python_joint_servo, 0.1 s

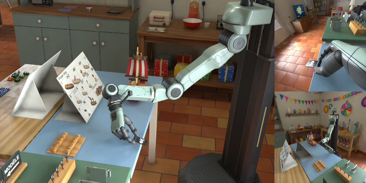R joints 3 48 53 48 -105 -30, 681 141 55, -55 30 -78, 58 81 -11, 20, tips 21 29 149, 20 82 150, 8 54 75, -13 52 67. Torso joints 494. Base. Camera 1114 1352 963, -31 -84 -45, -94 34 1
arm.servo_j([0.054, 0.838, 0.930, 0.834, -1.837, -0.532])
arm.gripper.move(0.020)
arm.move_thumb(0.021, 0.029, 0.149)
arm.move_index(0.020, 0.082, 0.150)
arm.move_middle(0.008, 0.054, 0.075)
arm.move_ring(-0.013, 0.052, 0.067)
torso.move(0.494)
base.move(0.000, 0.000, 0.000)

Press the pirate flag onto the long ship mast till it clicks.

arm.servo_j([0.072, 0.854, 0.843, 0.893, -1.815, -0.658])
arm.gripper.move(0.005)
arm.move_thumb(0.023, 0.047, 0.145)
arm.move_index(0.023, 0.065, 0.145)
arm.move_ring(-0.013, 0.051, 0.067)
